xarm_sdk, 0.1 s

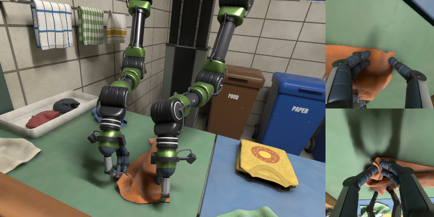R 635 8 832, -2 22 -97, -100 -7 0, 4, tips 0 -12 146, 12 8 147, -12 10 147. L 627 155 819, -1 0 -100, 91 42 -1, 41, tips 0 29 146, 12 -29 147, -12 -29 146. Base. Camera 1011 264 1273, -86 -29 -43, -36 93 8
right.set_servo_cartesian([635.1, 8.4, 831.6, 179.9, 13.0, -86.2])
right.set_gripper_position(27)
right.move_thumb(0.0, -11.9, 145.8)
right.move_index(11.5, 8.4, 146.9)
right.move_middle(-11.5, 9.8, 147.2)
left.set_servo_cartesian([627.3, 155.5, 819.4, -179.5, -0.2, 114.8])
left.set_gripper_position(275)
left.move_thumb(0.0, 29.2, 145.5)
left.move_index(11.5, -28.8, 146.5)
left.move_middle(-11.5, -28.6, 146.5)
base.move(0.0, 0.0, 0.0)

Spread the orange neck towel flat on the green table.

right.set_servo_cartesian([635.3, 8.5, 831.5, 179.9, 13.0, -86.2])
right.set_gripper_position(0)
right.move_thumb(0.0, 0.9, 140.2)
right.move_index(11.5, -1.4, 143.1)
right.move_middle(-11.5, -1.4, 142.6)
left.set_servo_cartesian([627.1, 155.5, 817.6, -179.3, -0.2, 114.9])
left.set_gripper_position(215)
left.move_thumb(0.0, 24.2, 145.5)
left.move_index(11.5, -23.8, 146.5)
left.move_middle(-11.5, -23.6, 146.5)
base.move(0.2, 0.0, 0.0)
